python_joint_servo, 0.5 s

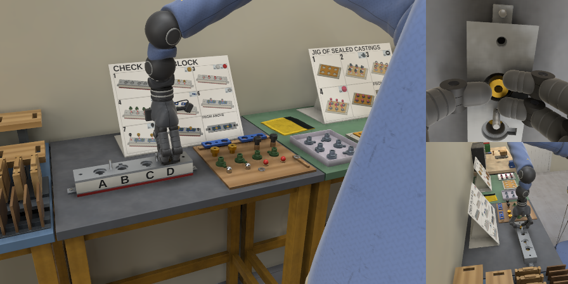R joints 114 18 -121 106 -63 15 18, 729 -24 50, 1 -2 -100, -92 39 -1, 8, tips 0 -17 159, 15 15 161, -15 12 160. Torso joints 639. Camera -52 579 520, 65 -65 -39, -71 -70 0
arm.servo_j([1.994, 0.317, -2.111, 1.846, -1.103, 0.269, 0.308])
arm.gripper.move(0.008)
arm.move_thumb(0.000, -0.017, 0.159)
arm.move_index(0.015, 0.015, 0.161)
arm.move_middle(-0.015, 0.012, 0.160)
torso.move(0.639)

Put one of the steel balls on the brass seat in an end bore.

arm.gripper.move(0.017)
arm.move_thumb(0.000, -0.020, 0.159)
arm.move_index(0.015, 0.019, 0.161)
arm.move_middle(-0.015, 0.018, 0.160)
